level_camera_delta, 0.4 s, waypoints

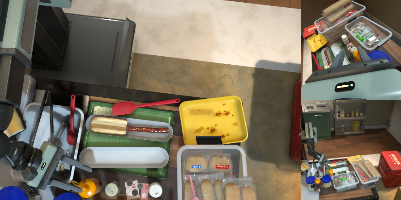R -190 857 -30, 70 64 -32, -42 1 -91, 50. Camera 1070, 0 97 23, 100 0 0

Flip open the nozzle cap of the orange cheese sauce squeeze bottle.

R499509468501500505500
